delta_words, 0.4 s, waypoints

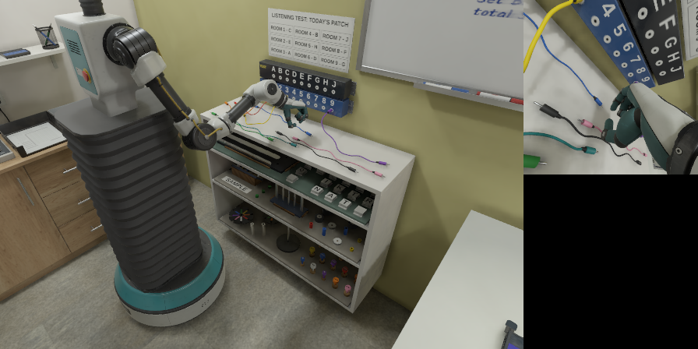R 136 626 1213, 31 94 -18, 77 -13 63, 9, tips 17 29 106, 18 62 107, 6 43 74, -10 40 66, -22 39 59. Base. Camera 1549, -2 58 81, 100 3 0

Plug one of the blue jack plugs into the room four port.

R right 45 down 32 away 33 tipnear 15 cw 7 tipright 6 close 1t500501501i499502501m500500500r500500500l500500501 B500500500
